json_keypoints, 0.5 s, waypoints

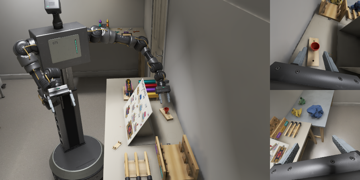R 556 -200 1197, 73 -6 -68, -8 -100 0, 106. L 584 552 956, 70 -30 -65, -39 -92 0, 51. Base. Camera 1649 -491 1968, -69 49 -53, 58 82 0
{"right": {"points": [468.2, -192.6, 1278.7, 561.2, -136.7, 1197.4, 551.0, -262.6, 1197.3]}, "left": {"points": [499.7, 587.5, 1033.8, 569.8, 518.7, 956.2, 597.7, 584.4, 956.0]}, "base": [0.0, 0.0, 0.000]}

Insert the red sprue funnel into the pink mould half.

{"right": {"points": [467.9, -192.6, 1278.8, 561.0, -136.7, 1197.5, 550.8, -262.6, 1197.4]}, "left": {"points": [539.7, 569.0, 994.2, 609.7, 500.3, 916.4, 637.7, 565.9, 916.3]}}
